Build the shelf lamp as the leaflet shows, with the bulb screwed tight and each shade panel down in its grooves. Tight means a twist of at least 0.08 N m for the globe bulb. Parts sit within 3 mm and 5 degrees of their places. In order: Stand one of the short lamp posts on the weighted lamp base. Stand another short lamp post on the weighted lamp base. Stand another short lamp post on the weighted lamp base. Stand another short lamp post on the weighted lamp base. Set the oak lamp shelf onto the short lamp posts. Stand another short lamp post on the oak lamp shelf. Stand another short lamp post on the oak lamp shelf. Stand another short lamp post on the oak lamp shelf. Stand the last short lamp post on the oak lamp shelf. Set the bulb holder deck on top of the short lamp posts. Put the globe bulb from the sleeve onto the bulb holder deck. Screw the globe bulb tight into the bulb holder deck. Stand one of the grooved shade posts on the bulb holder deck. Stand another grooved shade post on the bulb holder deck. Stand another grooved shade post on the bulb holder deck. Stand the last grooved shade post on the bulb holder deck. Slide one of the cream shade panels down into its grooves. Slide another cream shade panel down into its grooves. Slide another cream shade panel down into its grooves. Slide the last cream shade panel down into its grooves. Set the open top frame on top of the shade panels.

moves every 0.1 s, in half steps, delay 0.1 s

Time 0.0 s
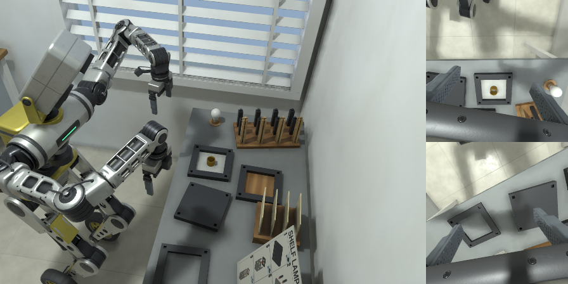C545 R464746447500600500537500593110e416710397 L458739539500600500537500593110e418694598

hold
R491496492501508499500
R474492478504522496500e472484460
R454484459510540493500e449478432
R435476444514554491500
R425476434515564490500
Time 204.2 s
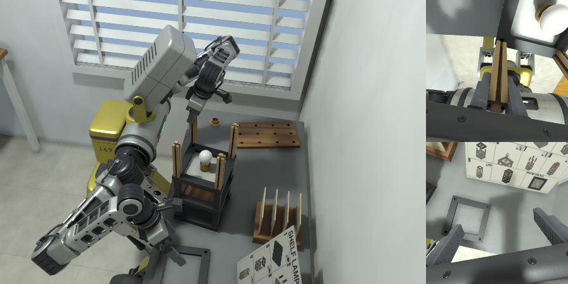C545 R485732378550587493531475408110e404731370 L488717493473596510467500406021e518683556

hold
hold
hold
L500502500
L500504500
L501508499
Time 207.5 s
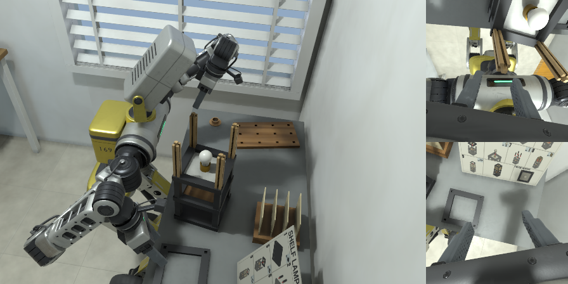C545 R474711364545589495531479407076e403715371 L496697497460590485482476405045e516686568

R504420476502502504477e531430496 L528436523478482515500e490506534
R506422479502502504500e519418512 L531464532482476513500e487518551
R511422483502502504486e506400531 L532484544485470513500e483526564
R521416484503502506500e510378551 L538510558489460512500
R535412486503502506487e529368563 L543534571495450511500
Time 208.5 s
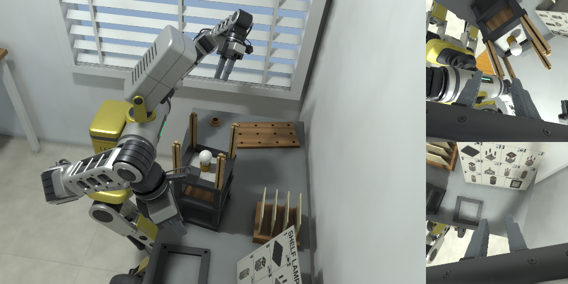C545 R492676360536593498530486405026e424671384 L516698527472573437553457427045e496707606

R511502503 L523582560527468498500
L511598552541478495500
L506604549549482492500
L504604548551484490500e476510513
L504604548549484492500
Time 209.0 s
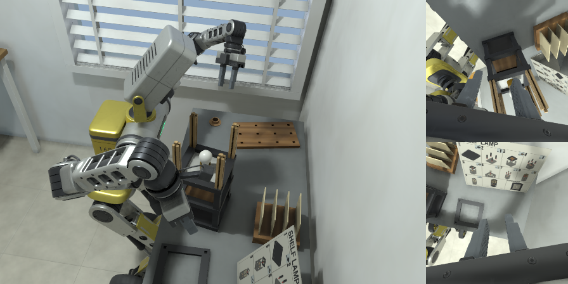C545 R495676360535594498530487405026e424670384 L520722543490590457570476433045e487713612

L504600548549484492500
L503596547548486493500
L502578538539488493500
L501556528530492495500
L500530514517496497500
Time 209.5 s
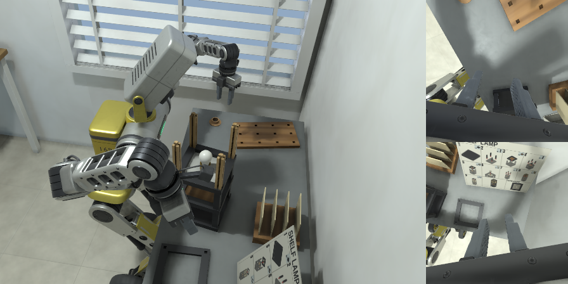C545 R495676360535594498530487405026e424670384 L521744553498600493578497437045e485716613

hold
L500500500
hold
hold
B499500503
B497500509
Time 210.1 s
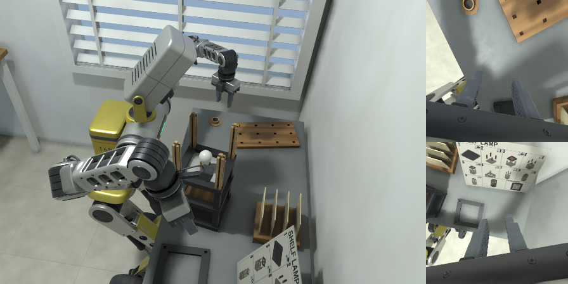C545 R495676360535594498530487405026e424670384 L521748555500600500579500438045e485717613

B494500516
B492500523
R500500500 B489500529
L499500501 B487499536
L499500501500498500500 B485499543
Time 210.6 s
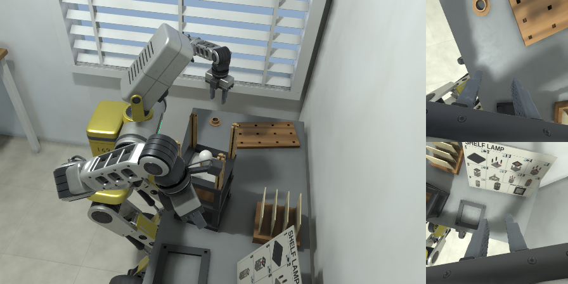C545 R500676365535594500536487408026e428670384 L513748561500600500583500444045e473717616

R500500500 B483499549
R501500501 B481499554
B479499559
B477499564
L499500501 B476499569
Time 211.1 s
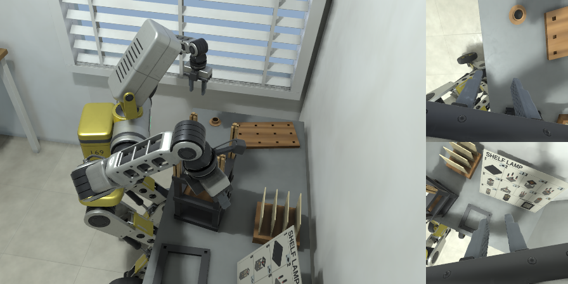C545 R515676381534594508554487417026e442670386 L486748576500600500593500463045e431717622

B474498573
R501500501 B473498576
B472498579
B471498582
B470498584
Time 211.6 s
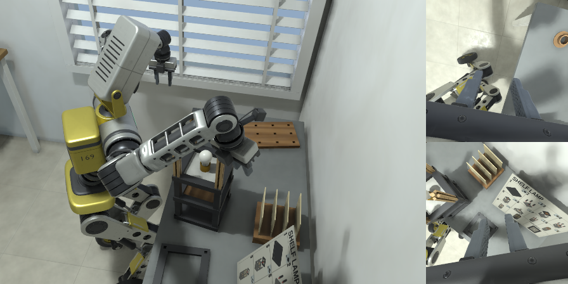C545 R528676408531594517575487435026e457670392 L446748587500600500600500490045e379717615

B470498585
B470497585
B470497586
B470498586
B470498585
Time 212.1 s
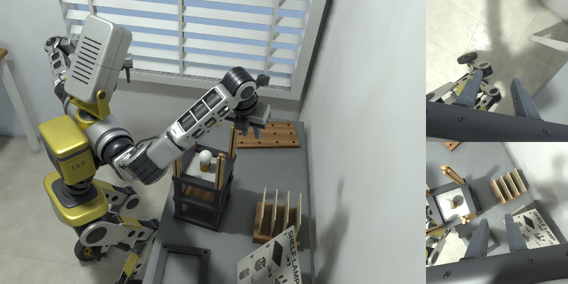C545 R533676437525594525590487459026e468670400 L404748585500600500598500519045e337717597

B470498583
R501500499 B471498581
B472498579
B473498575
B475498572
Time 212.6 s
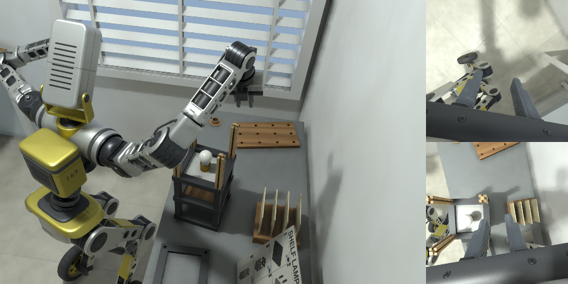C545 R529676472515594532599487491026e480670417 L358748569500600500587500550045e287717553

B476498568
B478499563
R501500499 B479499558
B481499552
B483499547
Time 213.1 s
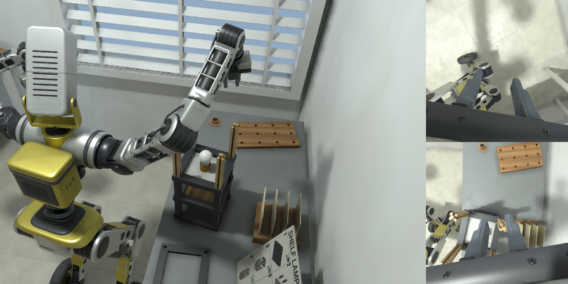C545 R520676492508594534598487513026e484670427 L332748550500600500574500568045e269717525

L503500500 B486500541
R500500500 B488500535
B490500528
B493500521
R501500499 B495500514
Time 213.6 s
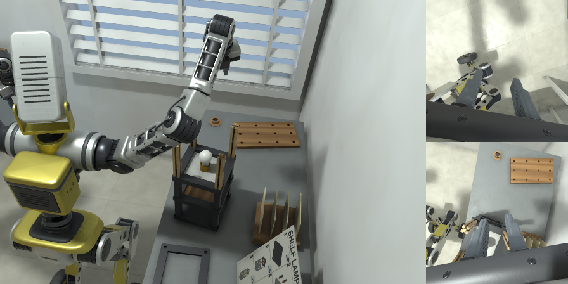C545 R511676505503594535595487527026e485670435 L317748535500600500563500578045e258717501

R501502499 L501500501 B498500507
B495500498
B485500484
B470501468
R500496492 L500498497500502500500 B456502454
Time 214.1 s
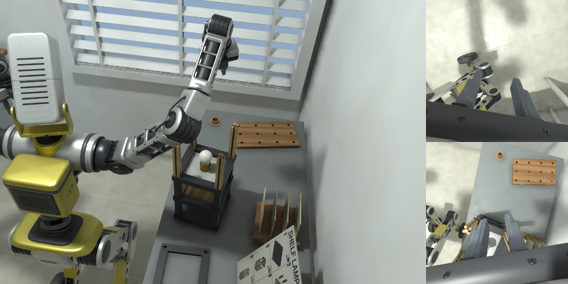C545 R511677499503594535595487527026e484670425 L317748531500600499563501577045e258717496

B446502445
R498498496 L501500499 B441503439
R500500497 B440503437
L500500500 B443503439
B450503447
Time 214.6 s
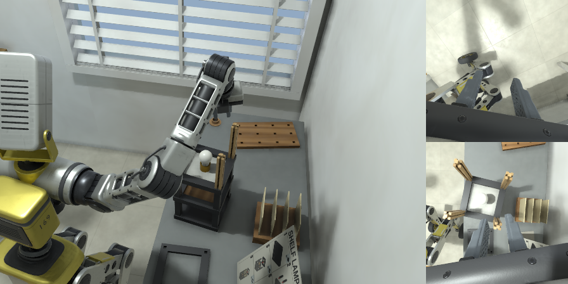C545 R512676440510593534599487506026e469671373 L329748513500600499579501561045e265717492

B460502458
B474501472
B489500487
R503502508 L500502503 B505500496
B519500497
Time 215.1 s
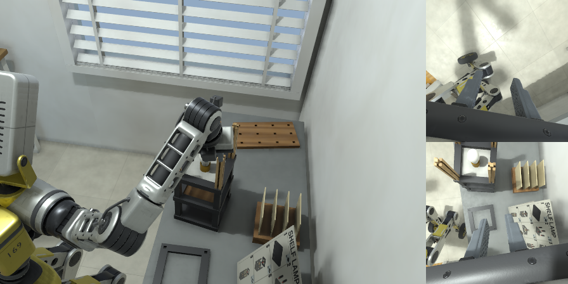C545 R507676410514593533599487495026e460671353 L333748503500600500585501552045e267717490

B533500494
B544500490
B553499488
B559499487
L500500500 B563499486
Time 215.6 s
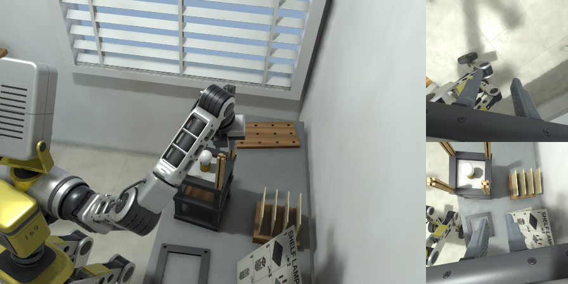C545 R518676425515593532599487492026e470670372 L347748523500600500587501549045e282717515

B563499486
B558499487
B551500489
B541500491
B530500493
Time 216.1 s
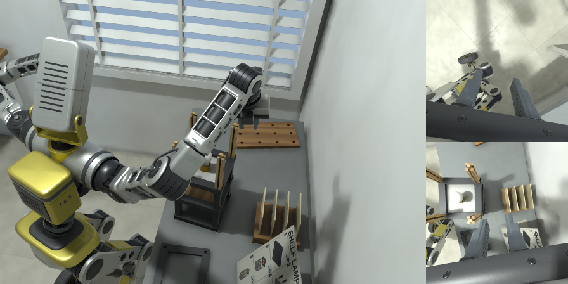C545 R533676444516594531598487487026e481670390 L366748548499600499589501546045e299717540

B516500496
hold
hold
hold
hold
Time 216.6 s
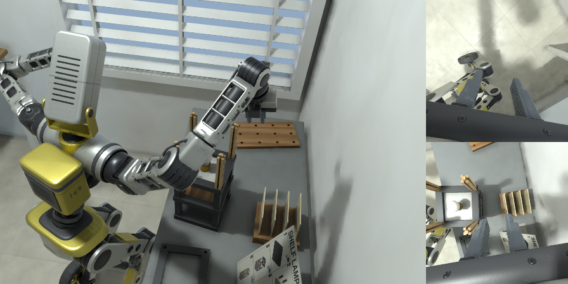C545 R537676448517594531598487486026e485670395 L372748555499600499590501544045e305717548

hold
hold
hold
R500492500e500490500 L500492500e500490500
R500476500e500476500 L500476500e500476500
R500460500e500460503 L500460500e501462501
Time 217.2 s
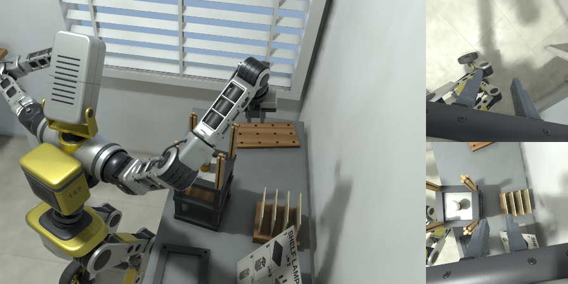C545 R537676448517594531598487486026e485670395 L372747556499600499590501544045e304716548

R500448500e499452507 L500448500e503456503
R500448500e499452507 L500448500e503454503
R500454500e500456503 L500454500e501456501
R500460500e501458499 L500460500e500458500
R500458500e501458499 L500460500e500458500
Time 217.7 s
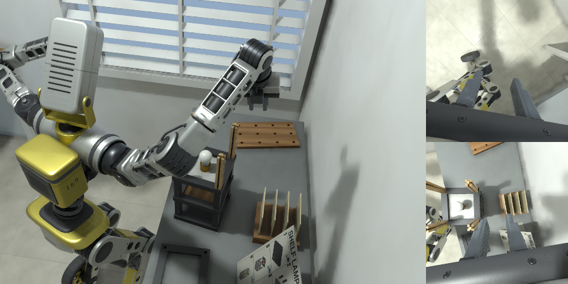C545 R537662448517594531598487486026e485656397 L372734556500600499590501544045e305703549

R500460500e500460497 L500462500e499458499
R500470500e501466490 L500470500e497462497
Le497476497
hold
hold
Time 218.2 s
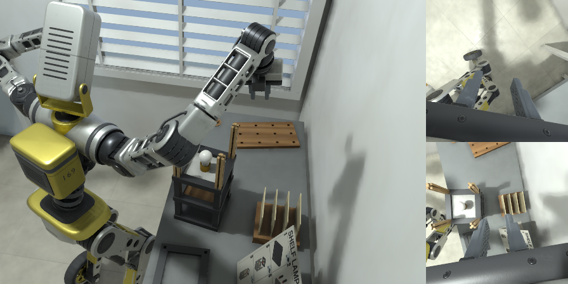C545 R537655448517594531598487486026e485649395 L372727556499600499590501544045e304695548

hold
hold
R503520500
R507546501499500501500
R513574501497500503500
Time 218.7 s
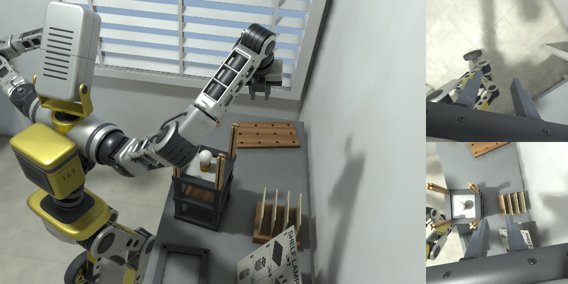C545 R537658449517594531598487486026e486652393 L372727556500600499590501544045e304695548

R518592501497502503500
R520604502499502504500
R520606502499502504500
R518606504496500504500
R518606504496500504500
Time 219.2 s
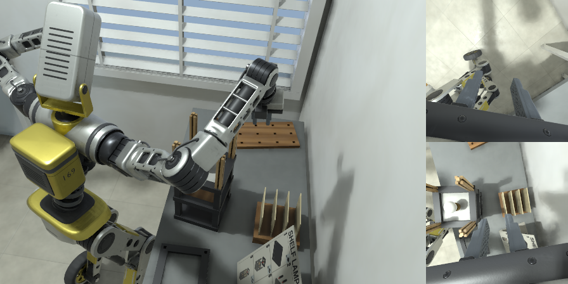C545 R542684449514595529598490485026e492665385 L372727556500600499590501544045e304695548

R520606502497502503500
R518606501497502503500e511538486
R518606501497502503500e508530491
R518606501497500503500e510526495
R520606502497500503500
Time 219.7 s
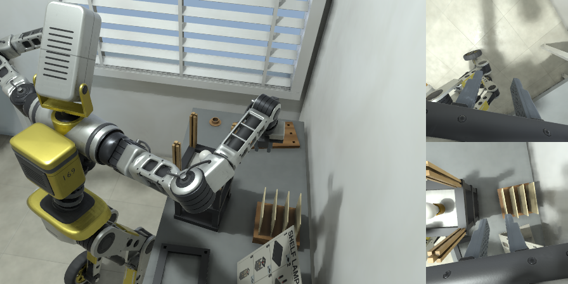C545 R547712450511596526598492484026e496676382 L372727556500600499590501544045e304695548

R520606502496502504500
R518608501496502504500
R518606501497502503500
R520604502497500503500
R520606502497500503500
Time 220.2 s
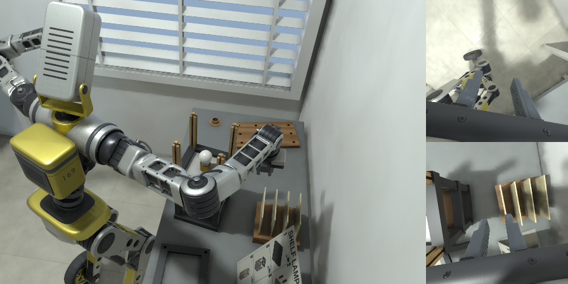C545 R552738450508597523599495484026e500681384 L372727556500600499590501544045e304695548

R518606501497502503500
R518600501497502503500
R514580502
R510558501499500501500
R506528500
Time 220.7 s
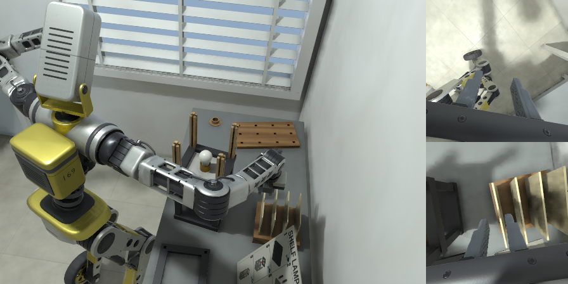C545 R557766451505598520599498483026e507692389 L372727556499600499590501544045e304695548

hold
R500500500
hold
R500502500
R500516500500502500500
R500534497
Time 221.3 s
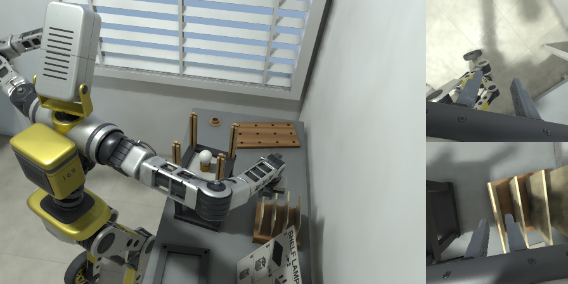C545 R557769451505598520599498483026e508693390 L372727556499600499590501544045e304695548

R500550497
R500556497
R499550499
R500538500
R500522500
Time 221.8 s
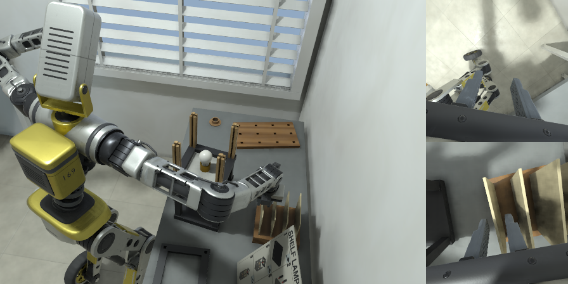C545 R557782451505598520598498482026e510698392 L372727556499600499590501544045e304695548

hold
hold
R500498500500500500474
hold
hold
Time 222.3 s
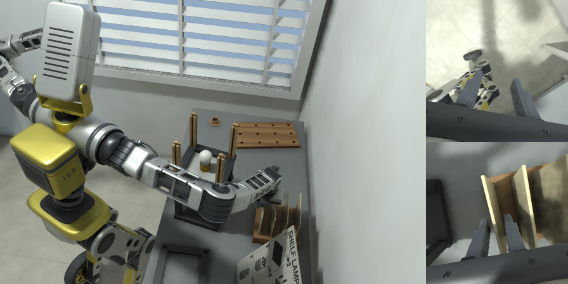C545 R557783451505598520598498482003e510698392 L372727556499600499590501544045e304695548

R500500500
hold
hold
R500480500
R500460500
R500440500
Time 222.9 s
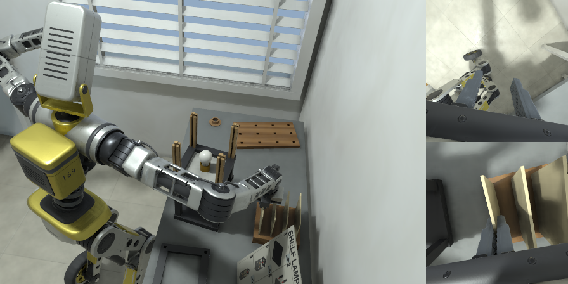C545 R557779450505598520598498482003e509696391 L372727556499600499590501544045e304695548

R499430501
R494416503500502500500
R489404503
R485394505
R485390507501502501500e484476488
